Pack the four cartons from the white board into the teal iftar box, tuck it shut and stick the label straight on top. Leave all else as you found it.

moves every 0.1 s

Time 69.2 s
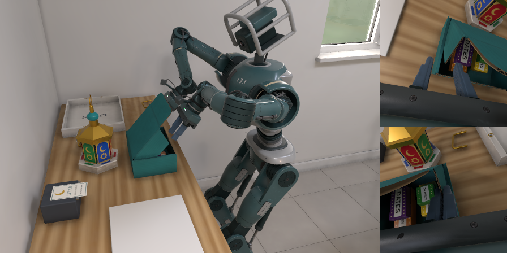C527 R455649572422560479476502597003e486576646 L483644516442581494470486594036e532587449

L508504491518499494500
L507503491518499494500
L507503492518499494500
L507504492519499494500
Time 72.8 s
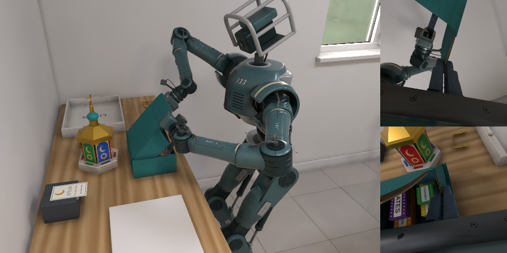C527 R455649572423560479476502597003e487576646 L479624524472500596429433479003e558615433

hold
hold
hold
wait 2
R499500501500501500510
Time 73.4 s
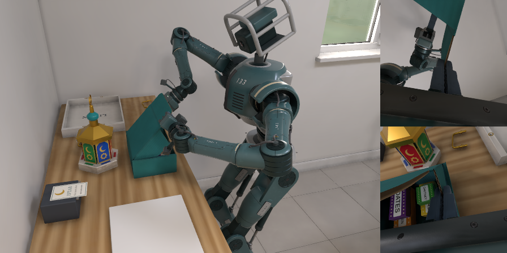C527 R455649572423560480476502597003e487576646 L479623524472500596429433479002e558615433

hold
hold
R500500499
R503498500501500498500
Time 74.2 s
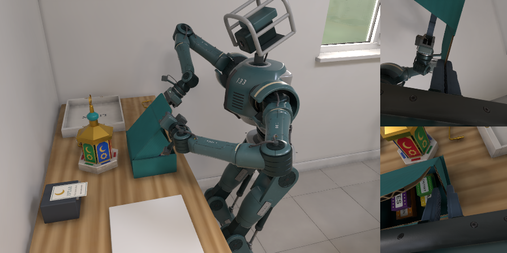C527 R461646574430569483477501597013e490572648 L479624524472500596429433479002e558615433

R513493508504499489500
R505497513503500490518
R497500519502500491500
R490502530503499491500e512519538
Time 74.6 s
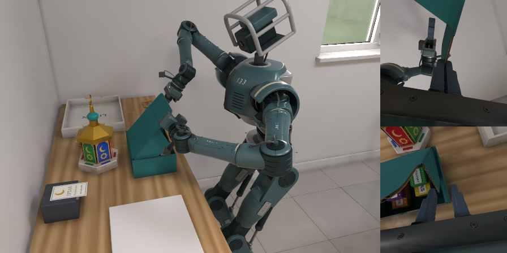C527 R462645581441579485477501597030e495570656 L479624524472500596429433479002e558615433

R484501542504498490500e516532549
R483495543506495490540e519531546 L501501500499500501500
R485484534507489492540e521517533 L502503501498500505500
R489475521508485495540 L504506501497500510500
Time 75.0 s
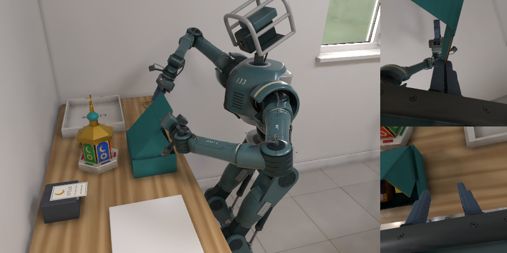C527 R455641597453588487467496594053e503581674 L480624524472500596432429480002e559615433

R491469510508483497540 L506508502496500515500
R493469502508482499540 L507509502495501517500
R495470499508481499540 L507510502494501518500
R497475496507481499533 L506511502494501519500
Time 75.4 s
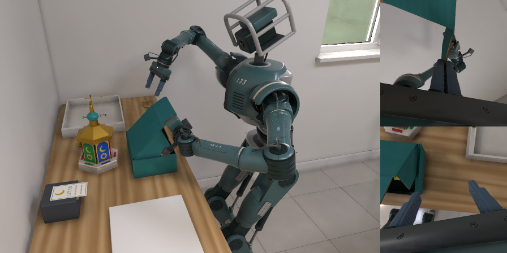C527 R453628598459590486443487581089e506578675 L483628525472500596451414486002e561617433

R499481492507482500500 L505510501494500519500
R502490486507482500500e495489488 L504511501494500519500
R505498481507482499500e492489485 L504510501495500520500
R506503478507482499500e489491483 L504511501495500520500
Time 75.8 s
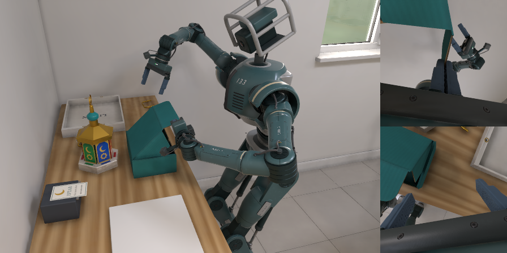C527 R454624592464592485424481562108e504574670 L485632526472500596477403493002e562621433

R508507477507482499500e488493482 L503511501494500519500
R508507476506482499500e488494481 L503511501494501519500
R508508476506482499500 L502511501494501519500
R508508476506482499500 L501512501494500519500
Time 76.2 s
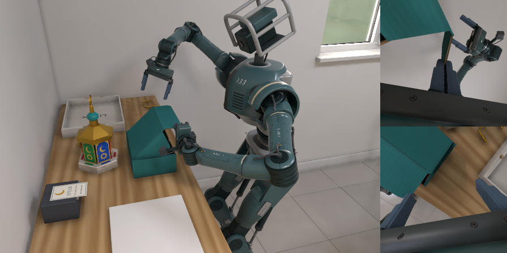C527 R457627582470594486410477537108e498572662 L486637526472499596504400500002e563623433

R509507476506482500500 L501512501494500519500
R509507477507482499500 L500512500494500519500
R508508477507483499500 L499511500494500519500
R508508476506483499500 L499511500494500519500e499504501
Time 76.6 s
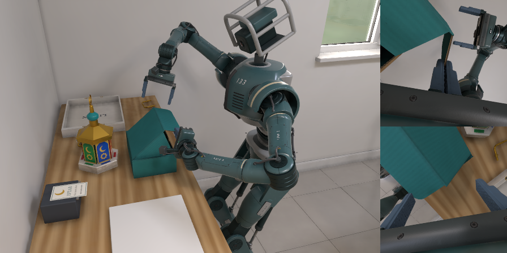C527 R461631571475596488404476511108e493570652 L486642526472499596531405508002e563627434

R508508476506482499500 L499511500494500518500
R509507476506482499500 L498510500494501518500
R509508476506482499500 L497510500494501519500
R506515477506483499492e491501472 L497510499494501519500
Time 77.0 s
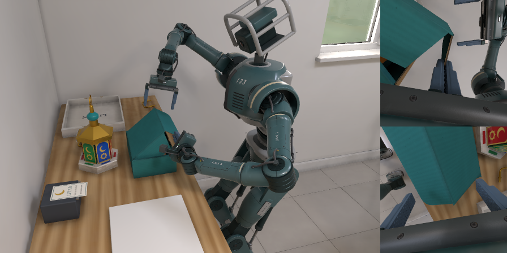C527 R464634561479597491404478482108e488570641 L485646526472499596555418515002e563630435

R502528479505486500500 L497510499494500518500
R498533485504491500500 L496509499494500518500
R497532492 L495509499494500519500
R496522497500499500500 L495508499494501519500
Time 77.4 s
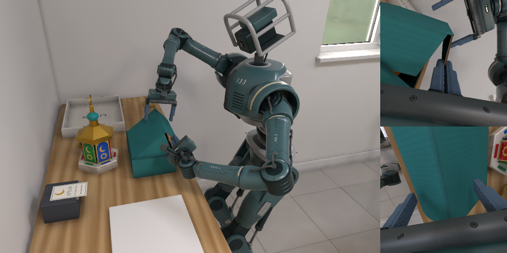C527 R464647556480598494407479470100e484574632 L483650525472499596574437521002e562633436

L495508499494501518500
R499502500 L496507499494500516500
L497505499495500513500
L498503500497501508500
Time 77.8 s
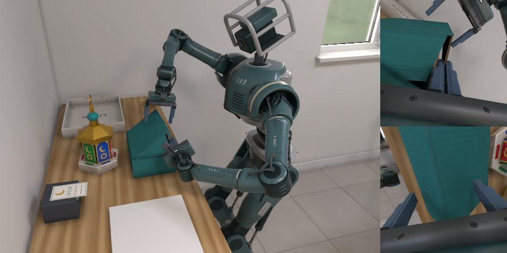C527 R463648556480598494407479470100e483575631 L481652525472500596586455525002e561636437

L499501500498501504500
hold
hold
R498505500500501501489
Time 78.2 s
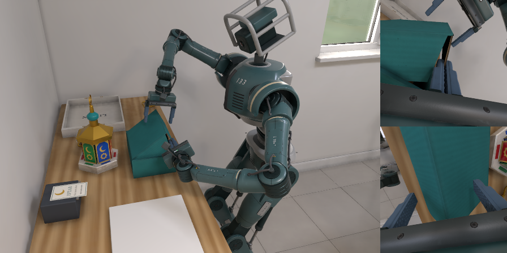C527 R463648555480598494407479470100e483575631 L481652525472500596587456525002e561637437

R497510500499502502500
R496513500499502503500
R496512500499502503500 L501500501499500500510
R498508500 L501500500499500501506
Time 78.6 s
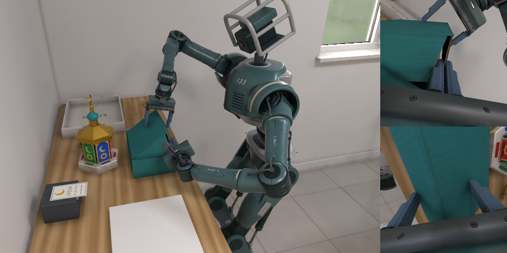C527 R462653556476597493407475473090e482577631 L481652525472500596586456525007e561637437

hold
L499501500500501500500
L500500498
L504500488
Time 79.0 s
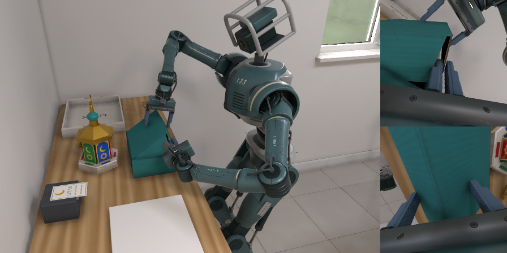C527 R462654556476597493407475473090e482577631 L481652524473500596587457524006e561637437

L507500477
R498501500499501503500 L509500471
R497500500499501505490 L509500472
R496500499498500507491 L506500479
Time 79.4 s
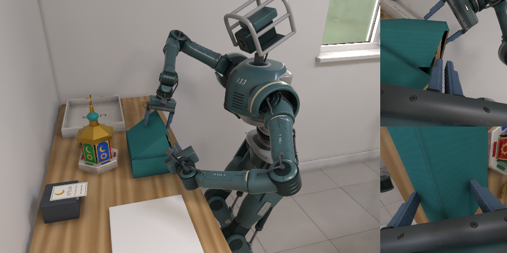C527 R461653556472596492408471474086e482577631 L485652513473500596587457525006e567633435

R495500499498500508482 L503500487
R496500499498500508500
R497499499498500507484e503493499 L500500499
R499500500498500505500 L500500500
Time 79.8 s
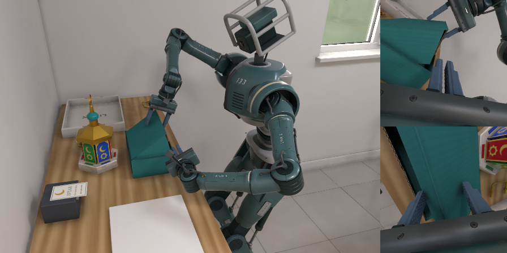C527 R460653555462592489412460475065e483574631 L485652510473500596587457525006e569632435

R500500500
hold
hold
R500504501499501504500 L495501497496499501524
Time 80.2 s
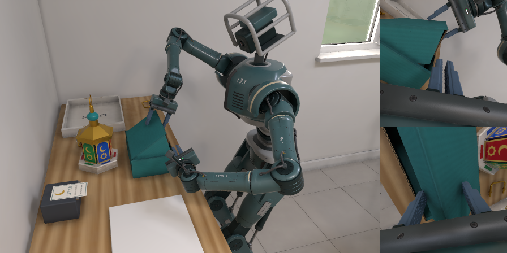C527 R460653555460591489412459476064e483574631 L485652510473500596587457525006e569632435

R502508501498501507500 L489502494492498502500
R503512501498500509500 L482503491487498504500
R502513501498500509500 L478504489484498505500e487491499
R502512501498500509500 L476503487483497505500
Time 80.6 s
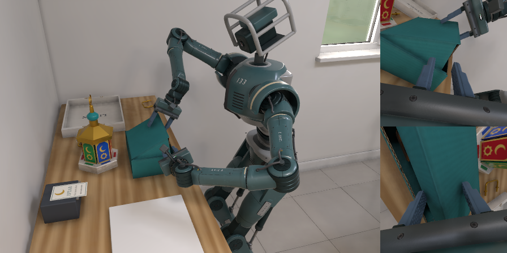C527 R461657555449585486419447477064e483574629 L478653506469517594588469535030e566629434

R501511501498500507500 L476503486483497505500
R503507502500500498500 L476504486482497505500
R505503502503500489508 L475503486482497505500
R507502502505500485500e501497503 L476503486482497505500
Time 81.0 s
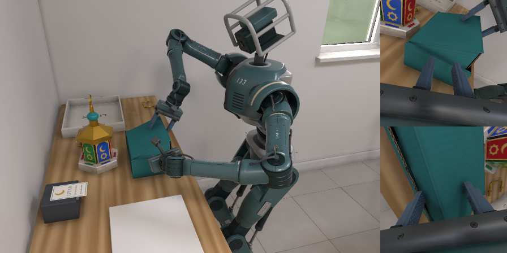C527 R463659556453587487416452476073e483575629 L467655501463538585588486544030e560626434

R508501502504500485514e501499502 L476503486482497505500
R509503502503500487500 L476503485482497505500
R507506502502500490506 L476502485482497505500
R507513502502500494500 L476502485482497505500
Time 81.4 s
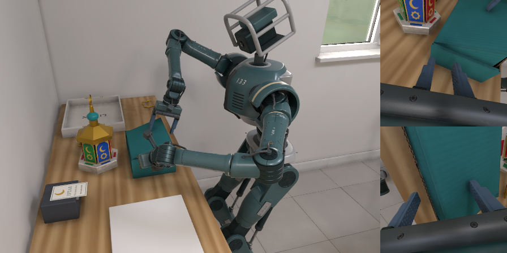C527 R466661557467594491409466475088e483576630 L457656494456555571587505549030e554622435

R505519502 L475502485482497505500
R504522501 L475503484482497505500
R503520501 L475502484482497505500
R502515500 L476502484483497505500e484488505
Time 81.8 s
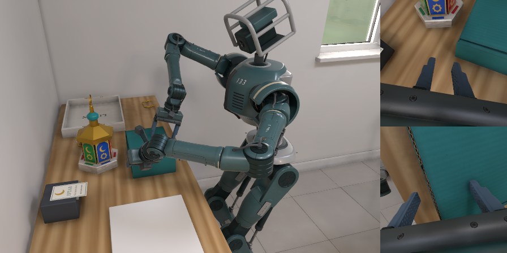C527 R467669557468594491409467475088e480580628 L446657488449568553584525549030e547619437

R501511500 L476502484482497506500
L476502484482497506500
R500503500 L475503483482497505500
R501493501 L475503483482497505500
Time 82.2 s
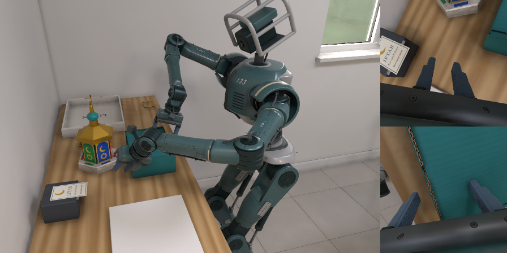C527 R467670557468594491409466475088e480580627 L436658481441575532579544543030e540615440

R500481504 L476501484482497505500
R498467514e511481523 L477500485482497506500
R497462527e516480536 L477500484482497506500
R495468539e518488548 L476500484482497506500
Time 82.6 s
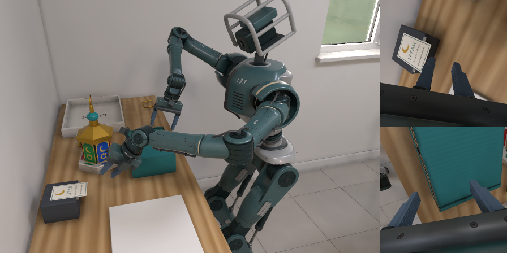C527 R467656565469595492409467475088e484574636 L426658474434575509573560532030e533613444

R494477548500499500500e521496555 L476500484482497505500
R493482551e524501556 L477500485483497505500
R493483552e527506555 L478499485484497505500
R494483551e530510552 L482500488486497504500
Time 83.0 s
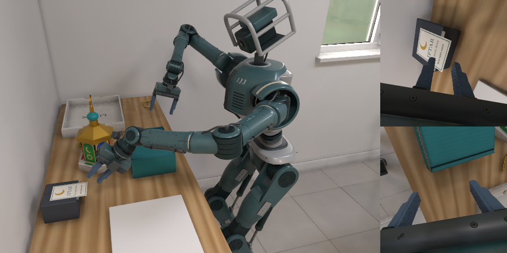C527 R464648587469595491409467474088e495575660 L416659468429569489567572519030e526612449

R494484549 L487499491490498503500
R495487539 L494500495495499502500
R496491528e516520526
R498495515
